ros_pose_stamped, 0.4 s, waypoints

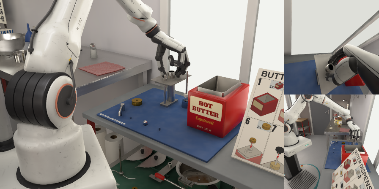R 596 463 154, -1 -1 -100, 96 -27 0, 38, tips 21 36 176, 34 95 178, 9 96 178, -14 57 94, -30 55 85. Base. Camera 69 -598 552, 32 86 -39, 94 -35 -3
pose: {position: {x: 0.5959, y: 0.4632, z: 0.1543}, orientation: {x: 0.796, y: 0.606, z: -0.005, w: 0.002}}
gripper: {position: 0.0383}
thumb: {thumb_x: 0.0215, thumb_y: 0.0358, thumb_z: 0.1763}
index: {index_x: 0.0340, index_y: 0.0946, index_z: 0.1784}
middle: {middle_x: 0.0088, middle_y: 0.0963, middle_z: 0.1779}
ring: {ring_x: -0.0140, ring_y: 0.0567, ring_z: 0.0936}
little: {little_x: -0.0300, little_y: 0.0555, little_z: 0.0845}
base: {forward: 0.0000, left: 0.0000, turn_left: 0.000}

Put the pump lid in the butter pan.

pose: {position: {x: 0.5955, y: 0.4628, z: 0.1545}, orientation: {x: 0.796, y: 0.605, z: -0.007, w: 0.005}}
gripper: {position: 0.0266}
thumb: {thumb_x: 0.0216, thumb_y: 0.0416, thumb_z: 0.1764}
index: {index_x: 0.0337, index_y: 0.0901, index_z: 0.1777}
middle: {middle_x: 0.0088, middle_y: 0.0879, middle_z: 0.1780}
ring: {ring_x: -0.0140, ring_y: 0.0567, ring_z: 0.0938}
little: {little_x: -0.0304, little_y: 0.0556, little_z: 0.0848}
base: {forward: 0.0001, left: -0.0001, turn_left: 0.000}
